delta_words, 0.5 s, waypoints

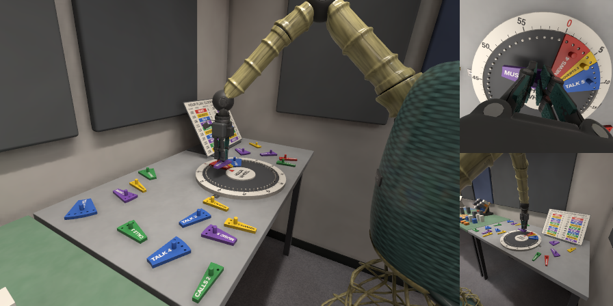R -22 335 914, 0 100 -1, 47 1 88, 10. Camera 417, 2 33 94, 100 -5 0

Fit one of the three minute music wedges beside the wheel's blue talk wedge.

R right 85 down 1 away 104 ccw 12 close 10
